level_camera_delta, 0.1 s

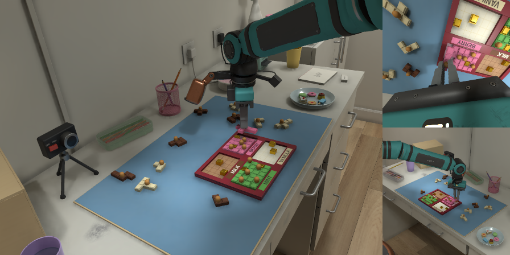R 113 460 803, 0 100 0, -10 0 -100, 10. Camera 527, -4 50 87, 100 9 0

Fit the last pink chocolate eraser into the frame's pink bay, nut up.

R501500500500499500490
